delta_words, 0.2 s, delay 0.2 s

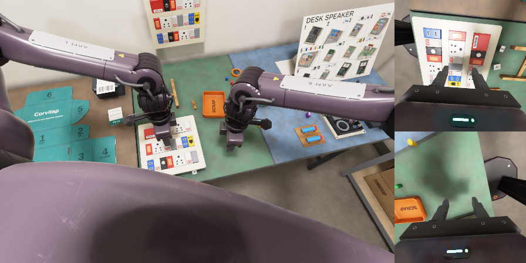R 116 622 281, 0 100 0, -5 0 -100, 56. L -111 602 296, 0 100 0, -22 0 98, 56. Base. Camera 713, 0 89 46, 100 0 0

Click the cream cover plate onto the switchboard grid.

R right 0 L left 29 up 38 away 51 tipaway 0 open 24 B500500500
